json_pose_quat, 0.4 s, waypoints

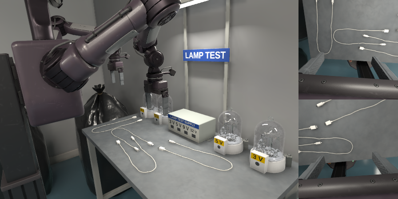R 416 -156 1071, 0 0 -100, 0 -100 0, 110. L 435 271 1136, 0 0 -100, 0 -100 0, 110. Base. Camera -34 -814 1329, 52 82 -26, 83 -55 -7
{"right": {"position": [0.416, -0.156, 1.071], "rotation": [0.000, 1.000, 0.000, -0.002], "gripper": 0.110}, "left": {"position": [0.435, 0.271, 1.136], "rotation": [0.000, 1.000, 0.000, -0.002], "gripper": 0.110}, "base": [0.000, 0.000, 0.000]}

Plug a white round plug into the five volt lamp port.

{"right": {"position": [0.416, -0.157, 1.072], "rotation": [0.000, 1.000, 0.000, -0.001]}, "left": {"position": [0.435, 0.271, 1.137], "rotation": [0.001, 1.000, 0.000, -0.001]}, "base": [0.056, -0.018, 0.019]}
